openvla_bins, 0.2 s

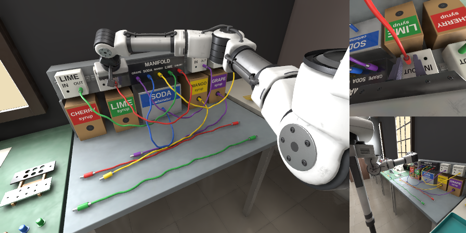R -260 -147 698, -22 34 91, -91 26 -32, 29. Base. Camera 499, -5 -84 -54

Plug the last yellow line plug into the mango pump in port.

137 129 103 127 120 122 67 128 128 128
